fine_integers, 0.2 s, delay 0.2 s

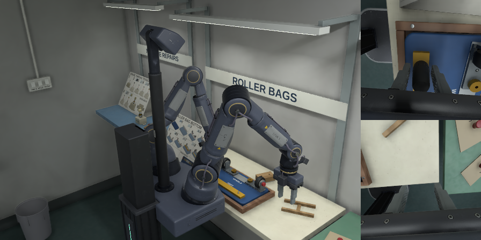R 292 -421 182, 0 0 -100, 0 -100 0, 50. L 297 48 69, -1 0 -100, 100 -5 -1, 39. Base. Camera -690 -1156 1030, 51 77 -38, 82 -57 -6
29215,-42067,18177,31408,26,6,4986,29733,4847,6898,-22699,-21621,24,3923,0,0,0

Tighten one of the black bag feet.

29201,-42105,18174,31402,26,12,4986,29808,4840,6957,-21271,-23097,-66,1723,1,12,3
